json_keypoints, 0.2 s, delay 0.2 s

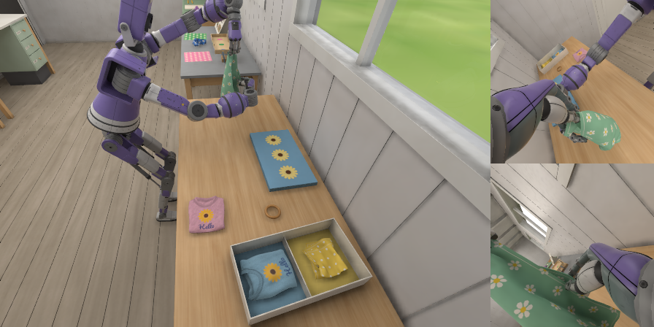R 587 71 254, -58 81 -10, 81 58 0, 0, tips 16 41 125, 21 58 126, 4 50 126, -13 50 122. L 546 65 414, 0 17 -98, 1 98 17, 0, tips 19 -47 125, 25 -56 127, 5 -46 125, -12 -47 122. Base. Camera 390 -1202 841, 14 70 -70, 99 -16 4
{"right": {"points": [656.7, -26.7, 265.6, 579.2, 64.8, 253.8, 595.5, 76.4, 253.8], "thumb": [15.6, 41.3, 124.9], "index": [21.1, 58.4, 126.0], "middle": [3.5, 50.4, 125.7], "ring": [-12.7, 49.7, 121.9]}, "left": {"points": [546.1, 44.3, 532.4, 546.1, 75.1, 416.0, 545.9, 55.4, 412.5], "thumb": [19.1, -47.2, 124.6], "index": [25.1, -55.7, 127.0], "middle": [5.5, -46.2, 125.1], "ring": [-12.4, -47.1, 121.7]}, "base": [0.0, 0.0, 0.000]}

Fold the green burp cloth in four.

{"right": {"points": [656.7, -26.7, 265.6, 579.0, 64.6, 253.8, 595.6, 76.5, 253.8], "thumb": [14.6, 47.7, 124.0], "index": [21.2, 48.2, 124.8], "middle": [3.6, 47.0, 125.4], "ring": [-12.7, 47.8, 121.8]}, "left": {"points": [546.1, 44.3, 532.5, 546.1, 75.3, 416.2, 545.9, 55.2, 412.6], "thumb": [19.4, -79.4, 108.0], "index": [18.9, -33.7, 117.2], "middle": [5.1, -36.7, 119.9], "ring": [-12.4, -47.6, 121.6]}}
